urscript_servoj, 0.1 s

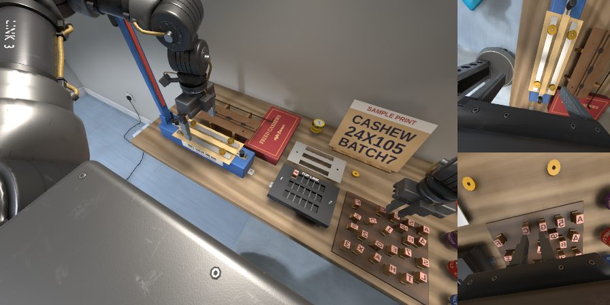R joints 101 32 -127 94 -58 7 -28, 548 -292 62, 0 0 -100, -2 -100 0, 22. L joints 124 48 -123 126 -72 14 73, 431 330 209, 0 0 -100, 100 -2 0, 110. Torso joints 761. Base. Camera 114 38 621, 52 31 -80, 51 -86 0
servoj([1.7611, 0.5534, -2.2138, 1.6343, -1.0205, 0.1273, -0.4909]) # right
rq_move(204) # right
servoj([2.1564, 0.8389, -2.1385, 2.1986, -1.2577, 0.2422, 1.2656]) # left
rq_move(0) # left
set_torso([0.761])
set_base([0.000, 0.000, 0.0000])

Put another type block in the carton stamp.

servoj([1.7206, 0.6281, -2.1901, 1.5702, -1.0408, 0.1181, -0.6171]) # right
servoj([2.1511, 0.8398, -2.1408, 2.1980, -1.2551, 0.2362, 1.2642]) # left
set_torso([0.763])
set_base([0.000, 0.000, 0.0001])
